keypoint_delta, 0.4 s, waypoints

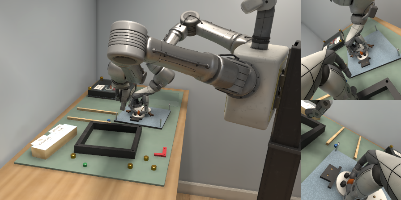R -18 606 1422, -3 99 -13, -97 0 24, 6, tips 17 36 122, 19 67 123, 7 48 70, -11 46 62. L -82 517 1265, 0 100 0, 0 0 -100, 13, tips 16 -30 122, 18 -72 123, 7 -47 80, -11 -43 71. Base. Camera 635, 2 35 94, 100 -6 0

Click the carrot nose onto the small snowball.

R500497501504500500495500502t500498500i500501500m500499509r500498508 L500500500500500496500500505t500501500i499501501m500500499r500500500 B500500500
